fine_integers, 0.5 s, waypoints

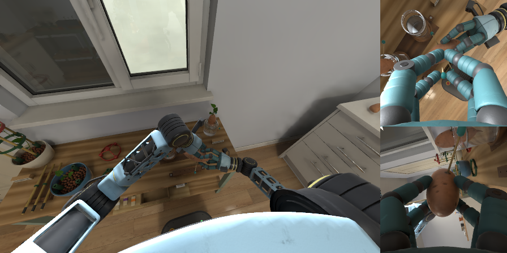R 372 -152 180, 47 88 0, -20 11 -97, 27, tips 19 -22 130, 19 21 130, -19 20 130, -19 -20 130. L 371 -114 304, 20 -36 -91, -85 -53 2, 0, tips 19 7 130, 19 -6 130, -19 -11 131, -19 12 131. Base. Camera 126 -22 766, 60 -17 -78, -27 -96 0
37226,-15163,18043,-14704,5529,-1991,2656,1880,-2189,13014,1857,2087,13008,-1857,1990,13000,-1857,-1977,13019,37079,-11421,30390,25159,-13859,5272,0,1852,725,13029,1857,-567,13047,-1857,-1093,13113,-1857,1180,13125,0,0,0

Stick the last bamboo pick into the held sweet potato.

37175,-15149,18092,-14685,5504,-1993,1142,1719,-345,12387,2257,-726,11705,-1457,-738,11696,-1457,648,11814,38766,-14127,29818,25175,-13866,5304,0,1852,573,13007,1857,-181,12866,-1857,-464,12874,-1857,527,12884,-5,3,0
